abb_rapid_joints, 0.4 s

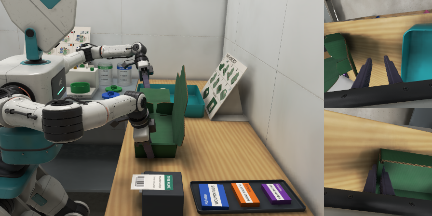R joints 103 49 -104 113 -85 57 -113, 476 -107 23, 23 39 -89, 3 91 40, 9. L joints 104 73 -94 98 -57 72 -154, 484 268 111, 19 -59 -78, 3 80 -60, 35. Torso joints 238. Camera 431 -1148 564, 7 94 -33, 100 -7 3
T_ROB_R: MoveAbsJ [103.3,49.0,-103.9,112.9,-84.8,56.6,-112.7], vmax, fine, tool0;
T_ROB_R: g_MoveTo 8.8;
T_ROB_L: MoveAbsJ [103.7,72.7,-93.9,98.2,-56.6,71.9,-154.5], vmax, fine, tool0;
T_ROB_L: g_MoveTo 35.0;
Set_torso [237.9];

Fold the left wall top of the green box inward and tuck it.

T_ROB_R: MoveAbsJ [106.0,45.0,-106.2,112.1,-85.5,59.4,-109.8], vmax, fine, tool0;
T_ROB_R: g_MoveTo 0.0;
T_ROB_L: MoveAbsJ [100.2,69.9,-99.9,104.6,-59.5,58.9,-151.4], vmax, fine, tool0;
Set_torso [236.9];
